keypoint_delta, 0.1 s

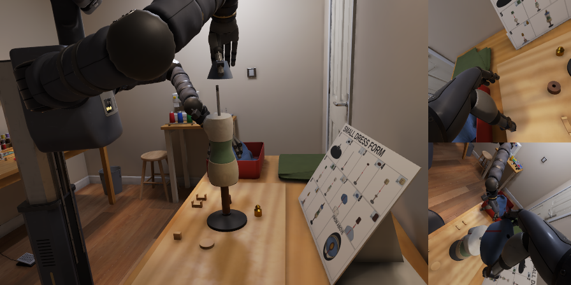R 12 13 779, 0 100 0, -5 0 100, 96, tips 15 -15 121, 21 111 120, 4 114 121, -12 109 121, -29 106 101. L 13 328 1055, -1 99 -11, -100 0 3, 96, tips 15 10 123, 21 -104 125, 4 -104 125, -13 -105 122, -28 -103 103. Base. Camera 1270, -2 25 97, 100 8 0

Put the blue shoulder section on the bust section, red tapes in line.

R491504521502499500497499500t500502501i499498501m501496501r500501499l500500500 L500500500t500500500i500500500m500500500r500500500l500500500 B500500500
